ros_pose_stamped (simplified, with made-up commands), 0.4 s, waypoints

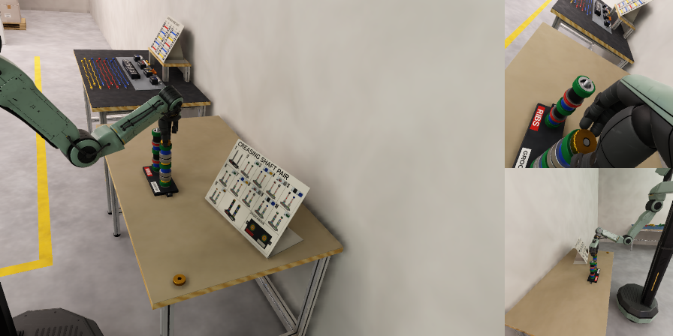R 529 401 240, 0 0 -100, 5 100 0, 35, tips 20 27 149, 30 82 150, 9 82 150, -13 48 80. Base. Camera 499 -971 947, 25 82 -51, 97 -22 13
pose: {position: {x: 0.5292, y: 0.4010, z: 0.2401}, orientation: {x: -0.023, y: -1.000, z: -0.002, w: 0.000}}
gripper: {position: 0.0355}
thumb: {thumb_x: 0.0197, thumb_y: 0.0273, thumb_z: 0.1493}
index: {index_x: 0.0303, index_y: 0.0819, index_z: 0.1498}
middle: {middle_x: 0.0086, middle_y: 0.0819, middle_z: 0.1500}
ring: {ring_x: -0.0133, ring_y: 0.0484, ring_z: 0.0797}
base: {forward: 0.0000, left: 0.0000, turn_left: 0.000}

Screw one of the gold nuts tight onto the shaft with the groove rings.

pose: {position: {x: 0.5292, y: 0.4010, z: 0.2401}, orientation: {x: -0.185, y: -0.983, z: 0.000, w: 0.001}}
gripper: {position: 0.0205}
thumb: {thumb_x: 0.0194, thumb_y: 0.0306, thumb_z: 0.1482}
index: {index_x: 0.0303, index_y: 0.0758, index_z: 0.1499}
middle: {middle_x: 0.0081, middle_y: 0.0792, middle_z: 0.1488}
ring: {ring_x: -0.0133, ring_y: 0.0491, ring_z: 0.0790}
base: {forward: -0.0001, left: 0.0000, turn_left: 0.000}
